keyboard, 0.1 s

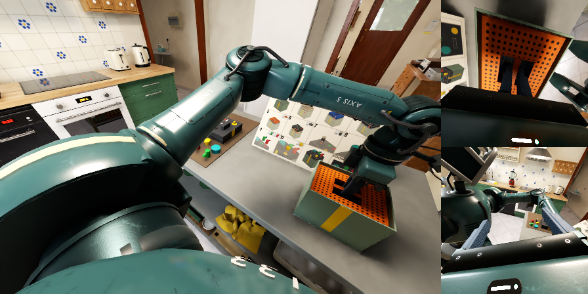R 309 32 24, -89 7 45, 40 -36 84, 110. L 333 327 228, 0 100 0, -61 0 -79, 11. Base. Head 48 39. Camera 455, 0 63 78, 100 0 0

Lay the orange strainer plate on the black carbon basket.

L> r1 x11
